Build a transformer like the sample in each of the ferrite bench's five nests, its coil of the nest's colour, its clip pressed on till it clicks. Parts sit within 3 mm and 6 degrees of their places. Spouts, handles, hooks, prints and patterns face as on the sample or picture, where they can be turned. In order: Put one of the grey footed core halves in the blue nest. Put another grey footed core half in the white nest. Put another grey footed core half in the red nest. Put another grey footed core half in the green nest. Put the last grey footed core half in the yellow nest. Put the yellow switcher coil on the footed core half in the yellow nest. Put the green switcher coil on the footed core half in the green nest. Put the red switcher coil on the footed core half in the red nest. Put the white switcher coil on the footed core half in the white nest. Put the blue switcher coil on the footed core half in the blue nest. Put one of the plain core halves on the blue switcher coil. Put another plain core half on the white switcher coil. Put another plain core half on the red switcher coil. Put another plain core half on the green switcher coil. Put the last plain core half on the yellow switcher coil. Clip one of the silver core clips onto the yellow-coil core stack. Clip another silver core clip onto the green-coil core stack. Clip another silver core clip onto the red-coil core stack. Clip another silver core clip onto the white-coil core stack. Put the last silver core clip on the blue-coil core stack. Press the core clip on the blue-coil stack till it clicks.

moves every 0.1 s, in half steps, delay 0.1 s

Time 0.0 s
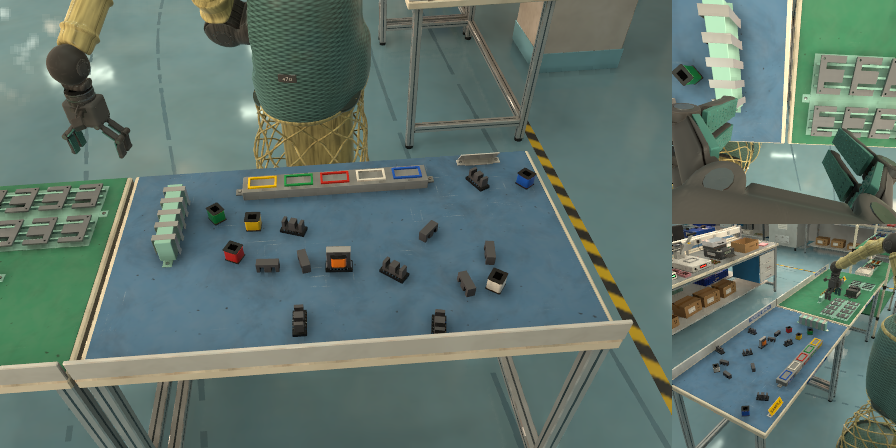C544 R348701535500600500402500517112e384580631

hold
R500494500
R500484500e500484500
R500470500e500468498
R502458500e500458500
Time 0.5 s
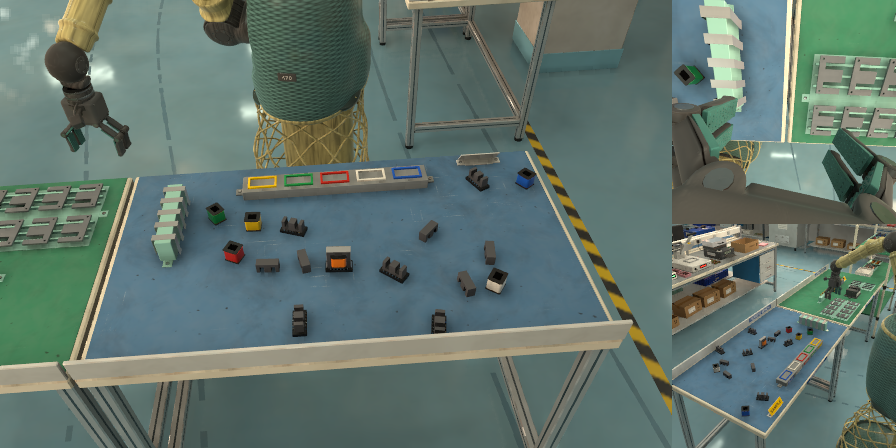C544 R348697535500600500402500517112e384577631

R502450502e500456504
R500446500e502456506
R500456500e500460502
R502464500e500462498
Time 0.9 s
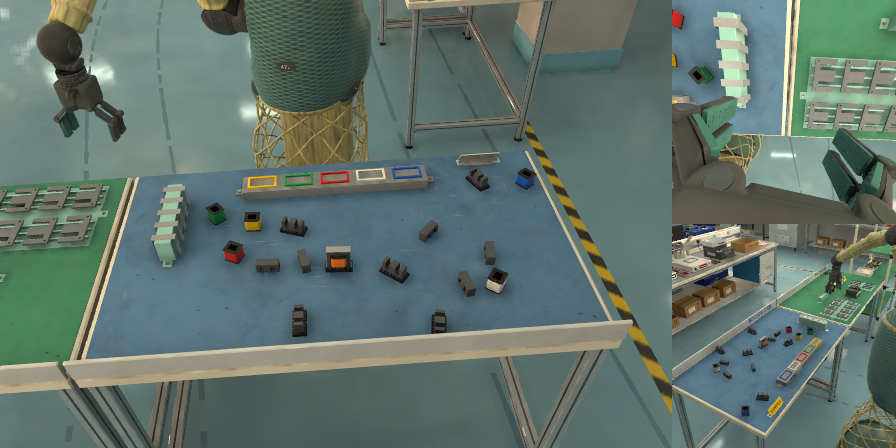C544 R348687535500600500402500517112e384567632

R500462500e500460500
R500460500e500460500
R500460502e500460500
R502460500e500460500
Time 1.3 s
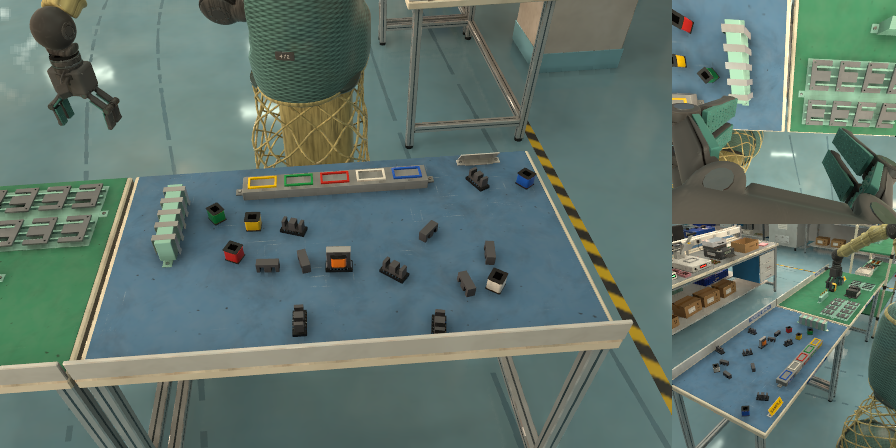C544 R348677535500600500402500517112e384558631

R502462500e500460500
R500466500e500462498
R500476500e498468494
hold
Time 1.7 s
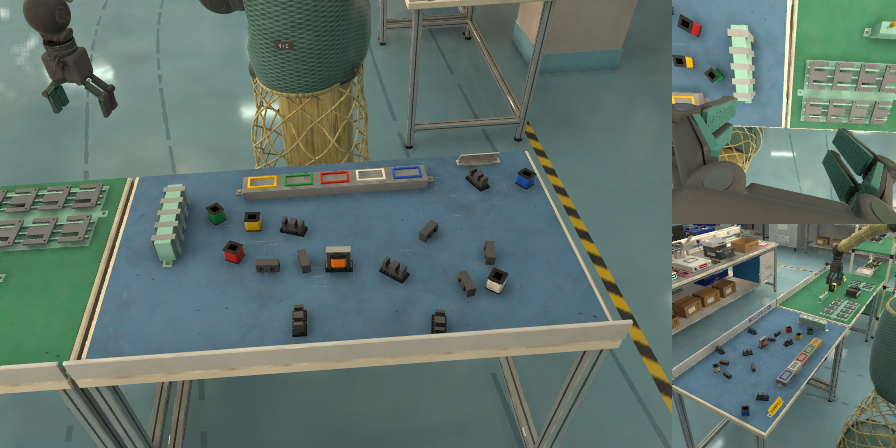C544 R348671535500600500402500517112e384550631

hold
hold
hold
hold
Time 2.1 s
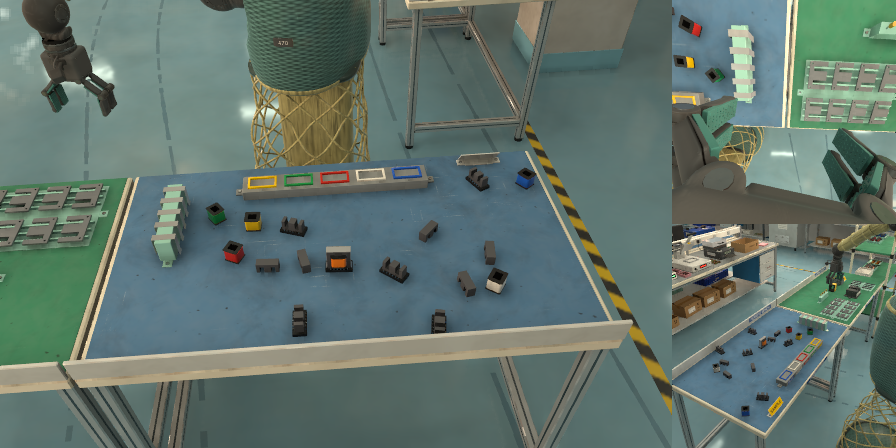C544 R348671535500600500402500517112e384550631

hold
B500500504
B500500511
B500500518
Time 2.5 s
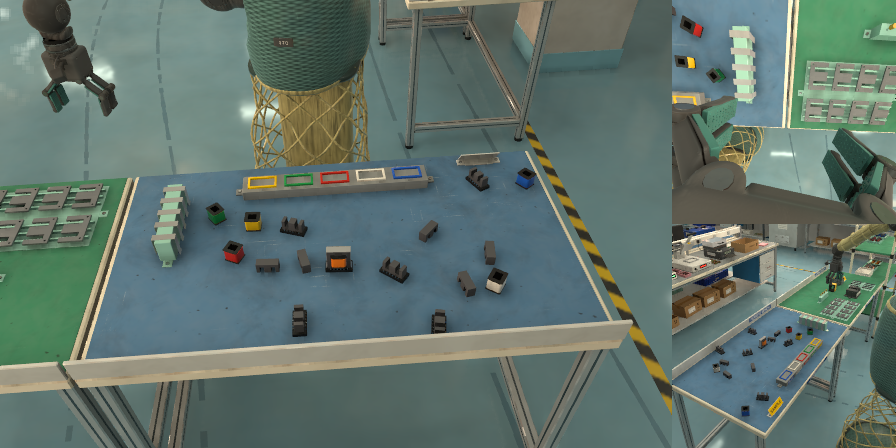C544 R350671533501600500401501516112e385550630

B500500524
B500500531
R504500500 B500500538
B500500544
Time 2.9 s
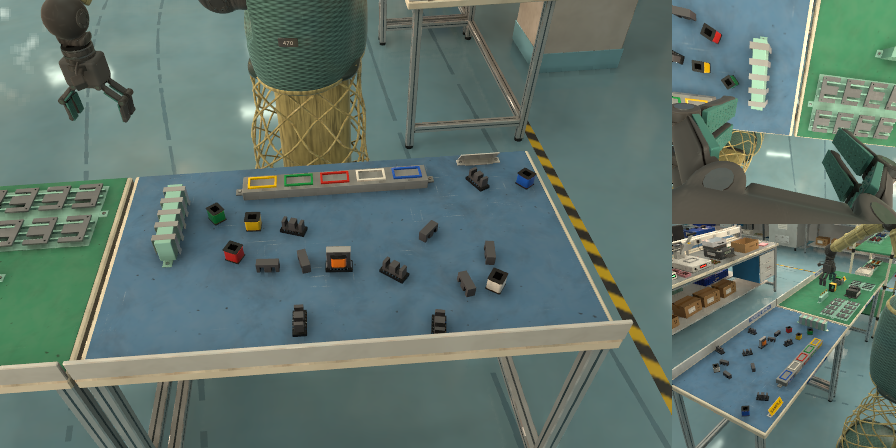C544 R367671524501600500400501507112e392550623

B500500550
R502498500 B500500556
B500500560
R502498500 B500500564
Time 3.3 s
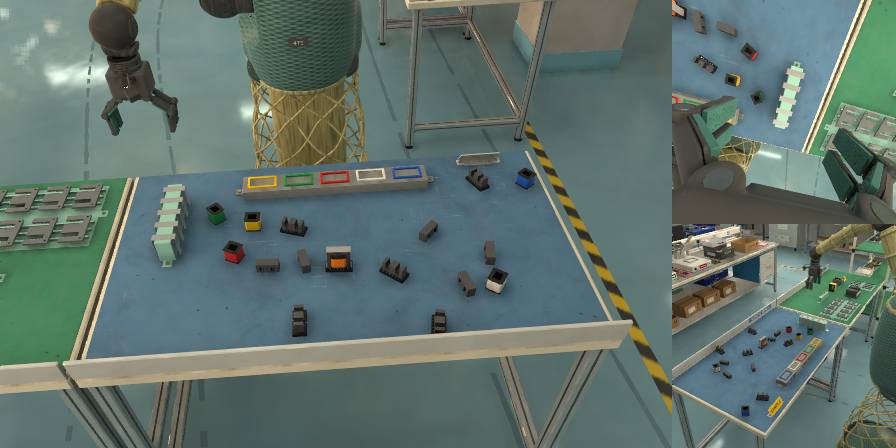C544 R398671511500600501400500490112e406550613

R502498500 B500500569
B500500574
R504500500 B500500576
B500500578
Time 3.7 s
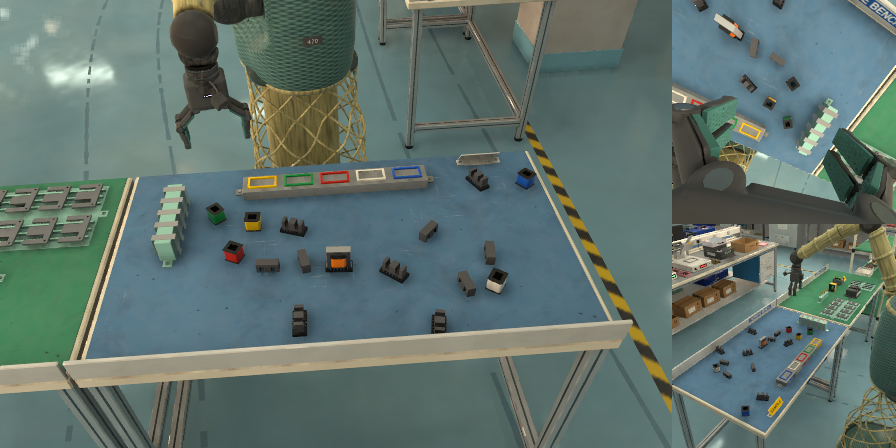C544 R442671501500600501405500468112e428550603

B500500580
B500500581
B500500583
B500500583
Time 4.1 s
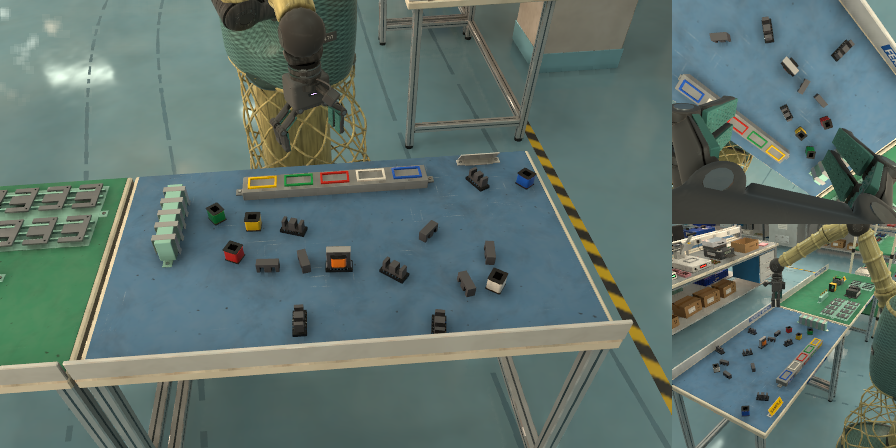C544 R492671503500600501416500446112e453550598

B500500583
B500500582
B500500580
B500500577
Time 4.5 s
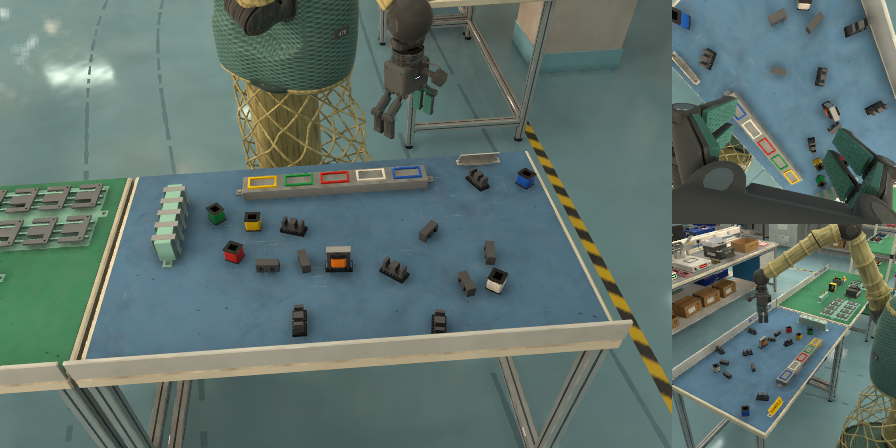C544 R541671517500600501432500426112e479550599

B500500575
B500500573
B500500568
B500500563
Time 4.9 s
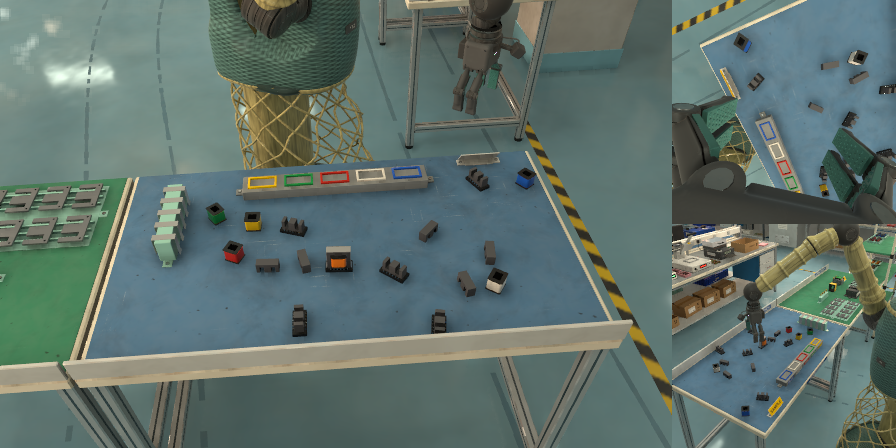C544 R580671540499600501450500413112e501550606

R498498500 B500500559
B500500554
R498500500 B500500549
B500500543
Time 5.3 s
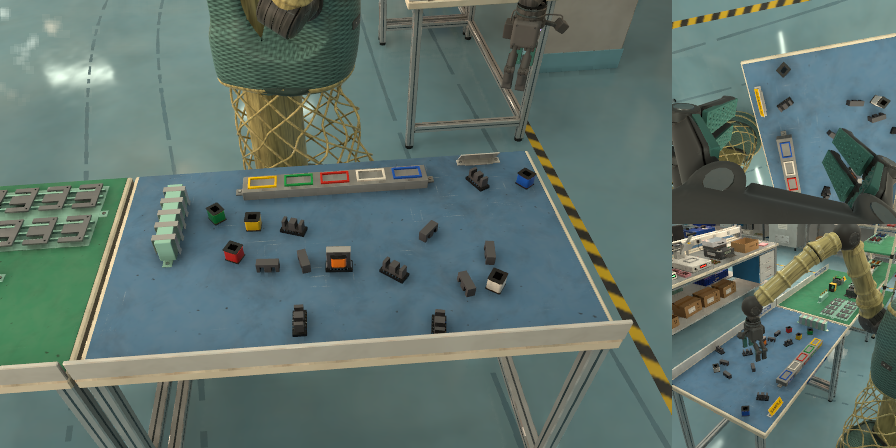C544 R605671562499600500466500406112e517550614

R498498498 B500500536
B500500529
B500500523
R498500500 B500500516
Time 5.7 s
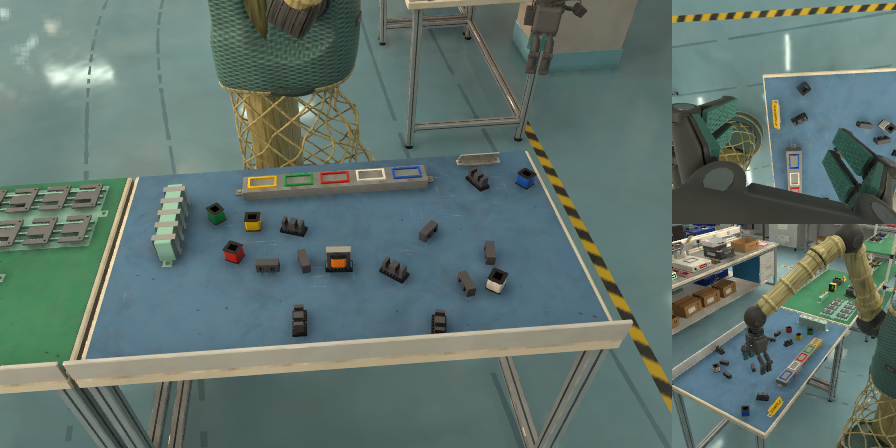C544 R617671576499600500475500403112e525550620

R498500498 B500500509
B502500503
B510500500
B521500499
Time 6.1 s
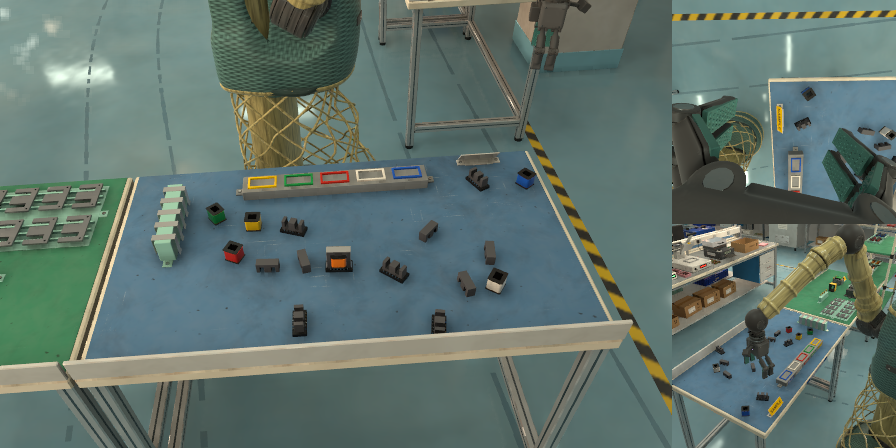C544 R620670578500600500476500403112e527550620

B533500500
B543500500
B551500500
B557500500
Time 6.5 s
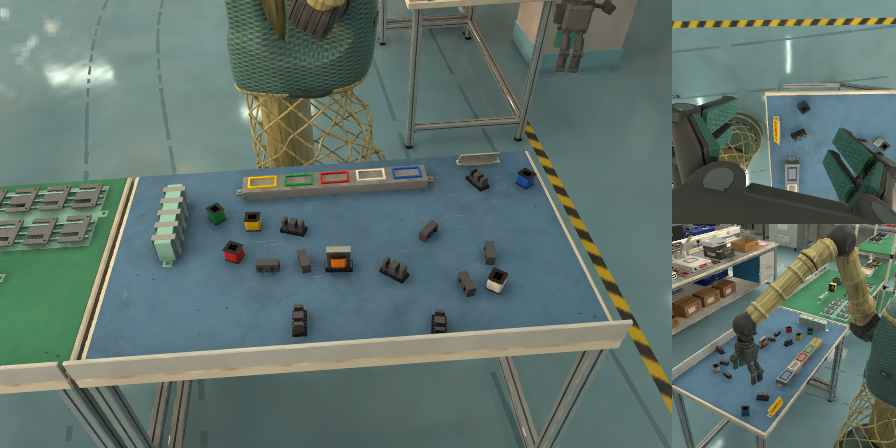C544 R641671573500600500477500403112e545550616

B561500500
B560500500
B557500500
B552500500
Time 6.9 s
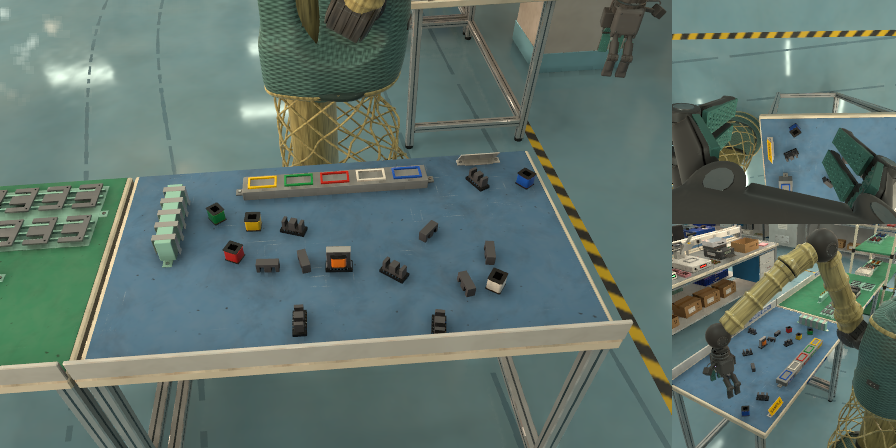C544 R664671568499600501477500403112e570550610

B543500500
B533500500
B521500500
B509500500
